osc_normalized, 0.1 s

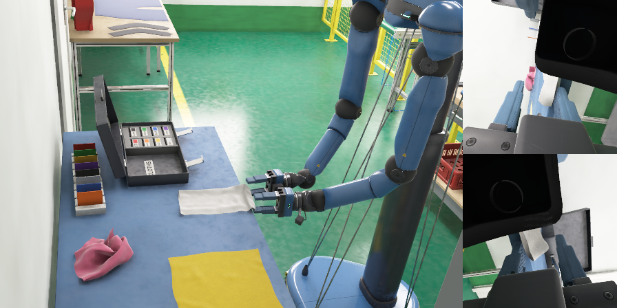R 483 -66 19, 100 8 -3, 3 0 100, 44. L 483 38 20, 100 -9 -4, -4 0 -100, 44. Base. Camera 1006 1507 1102, -24 -83 -50, -97 23 8

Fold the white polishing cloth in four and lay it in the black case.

[0.001, -0.001, -0.008, 0.000, 0.000, 0.000, 0.13, 0.001, -0.001, -0.010, 0.000, 0.000, 0.000, 0.12, 0.000, 0.000, 0.000]
